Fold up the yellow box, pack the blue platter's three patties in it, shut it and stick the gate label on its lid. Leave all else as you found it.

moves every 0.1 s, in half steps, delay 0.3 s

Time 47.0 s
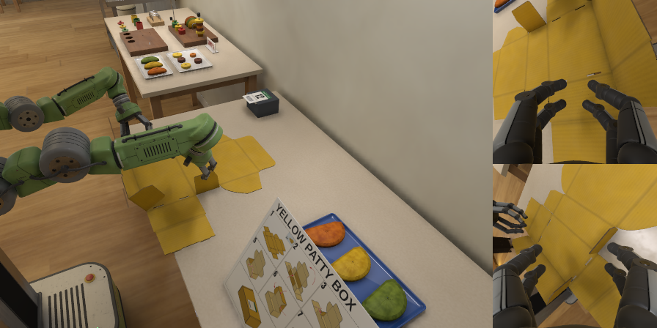C540 R452665450473582551583546469099t518442647i518558647m482558647r482442647e396612394 L397685508546573450411537473029t518525647i518480646m482479647r482521647e315641483

R458494513486468482500 L414516512479512474500t500500501i500495502m500496502r500505502
R457496515488468483500 L405522490482510478500r500504501
R457502515488468483500 L405524466486508482500t500502501
R457510515488468483500 L412524447489508486500
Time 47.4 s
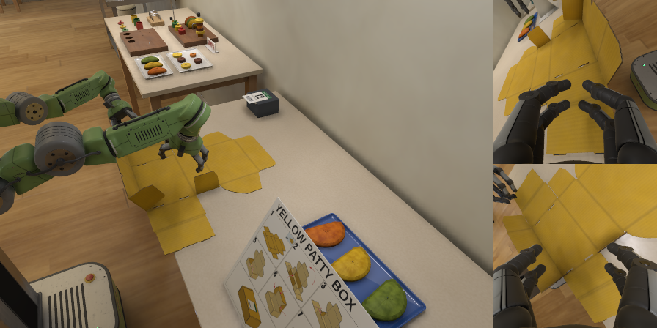C540 R445663452475590536594532485099t518442647i518558647m482558647r482442647e390611398 L384686518554554435417550473016t518518646i518486645m482485645r482514645e313641492

R458518513488470483500 L430530429490508489500
R458526513489470481500 L451534417491506491500i500499500
R457540511489468481500 L487536410494506495500
R458556509486468482500 L516534415495504496500
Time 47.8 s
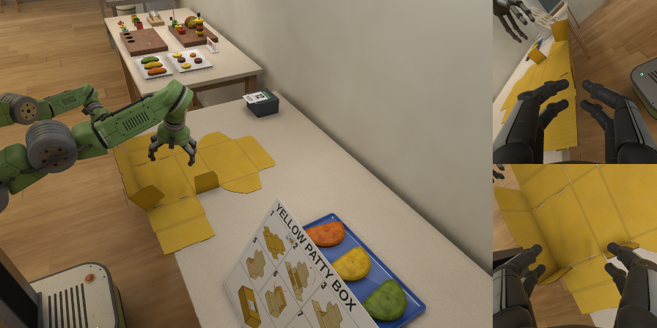C540 R437664456480595522598519506099t518442647i518558647m482558647r482442647e383613401 L364691513556538427424559472019t518518646i518483647m482482647r482517646e305641490

R459576507488470483500 L519522445
R463590504490474484500
R469600501491478487500
R477600498494484490500
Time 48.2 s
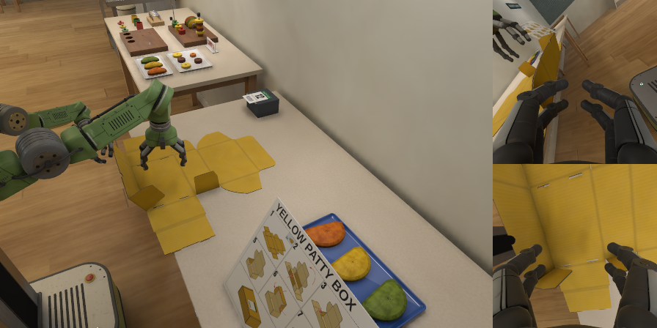C540 R428672458490599510596507527099t518442647i518558647m482558647r482442647e375620404 L360698495556531423426561472020t518518646i518482647m482482647r482518646e302645478

R486576496498490495500 L499498497
R495548496 L504498500t500502500i500498500m500498500r500502500
R499530497500500500500 L526498515499498502500
R498526499498500504500 L550496530496498505500t500503500i500497500m500497500r500503500
